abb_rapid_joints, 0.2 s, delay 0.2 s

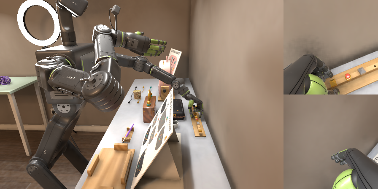R joints 86 38 -51 142 -135 88 -8, 412 -20 509, 45 89 -2, 82 -43 -38, 96, tips 15 -12 123, 21 106 124, 4 106 125, -13 107 122, -28 104 102. L joints 69 38 -92 63 81 -26 35, 644 203 34, 1 -39 -92, -100 -1 -1, 16, tips 15 -25 124, 15 -69 126, 7 -43 74, -10 -41 66, -22 -39 59. Torso joints 457. Base. Camera 476 -870 577, -14 93 -35, 99 13 -5
T_ROB_R: MoveAbsJ [85.8,37.6,-50.5,142.2,-135.2,88.4,-8.0], vmax, fine, tool0;
T_ROB_R: g_MoveTo 96.0;
T_ROB_R: Set_thumb [14.9,-12.0,123.1];
T_ROB_R: Set_index [21.1,105.6,124.2];
T_ROB_R: Set_middle [3.9,106.3,125.3];
T_ROB_R: Set_ring [-12.5,106.7,121.6];
T_ROB_R: Set_little [-28.2,104.4,102.2];
T_ROB_L: MoveAbsJ [68.5,37.8,-92.2,62.9,80.9,-25.7,35.5], vmax, fine, tool0;
T_ROB_L: g_MoveTo 15.7;
T_ROB_L: Set_thumb [15.2,-25.5,124.4];
T_ROB_L: Set_index [14.8,-68.8,125.7];
T_ROB_L: Set_middle [6.6,-43.5,74.3];
T_ROB_L: Set_ring [-9.8,-40.6,66.2];
T_ROB_L: Set_little [-21.7,-39.3,59.2];
Set_torso [457.0];
Set_base [0.0,0.0,0.0];

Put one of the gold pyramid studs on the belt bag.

T_ROB_L: MoveAbsJ [68.5,37.8,-92.2,62.9,80.8,-25.7,35.5], vmax, fine, tool0;
T_ROB_L: g_MoveTo 3.8;
T_ROB_L: Set_thumb [15.2,-33.6,124.5];
T_ROB_L: Set_index [15.8,-59.5,125.8];
T_ROB_L: Set_middle [6.5,-43.5,73.7];
T_ROB_L: Set_ring [-9.8,-40.6,66.3];
T_ROB_L: Set_little [-21.4,-39.3,58.7];
Set_base [-0.1,0.0,0.0];
